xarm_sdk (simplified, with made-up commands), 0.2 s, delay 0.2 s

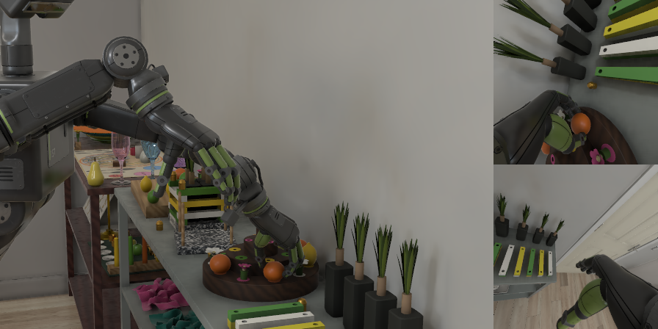R 432 -454 318, 0 0 -100, 98 -22 0, 96, tips 15 -12 123, 21 106 124, 4 106 125, -13 107 122, -28 104 102. L 562 -69 70, -9 39 -91, -96 20 18, 35, tips 14 -22 124, 24 -72 125, 6 -71 125, -10 -43 56, -22 -42 51. Base. Camera 532 -1556 580, -2 98 -19, 100 2 1
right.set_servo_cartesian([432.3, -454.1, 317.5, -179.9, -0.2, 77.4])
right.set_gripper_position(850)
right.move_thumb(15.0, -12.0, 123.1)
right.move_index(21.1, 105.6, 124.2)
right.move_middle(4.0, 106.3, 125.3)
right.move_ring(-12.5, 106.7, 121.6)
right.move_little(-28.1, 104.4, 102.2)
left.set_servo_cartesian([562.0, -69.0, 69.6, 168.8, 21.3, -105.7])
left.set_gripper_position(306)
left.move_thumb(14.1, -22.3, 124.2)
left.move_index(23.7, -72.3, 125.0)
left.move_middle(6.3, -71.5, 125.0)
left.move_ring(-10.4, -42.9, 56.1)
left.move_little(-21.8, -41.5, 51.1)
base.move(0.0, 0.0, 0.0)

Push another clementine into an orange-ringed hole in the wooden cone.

right.set_servo_cartesian([432.6, -454.1, 317.5, -180.0, -0.1, 77.4])
left.set_servo_cartesian([562.0, -68.2, 69.3, 168.8, 21.3, -105.2])
left.set_gripper_position(348)
left.move_thumb(14.2, -18.7, 124.2)
left.move_index(23.9, -75.7, 125.0)
left.move_middle(6.2, -74.8, 125.1)
left.move_ring(-10.6, -43.2, 56.0)
left.move_little(-21.2, -41.2, 51.4)
base.move(-0.1, 0.1, 0.0)
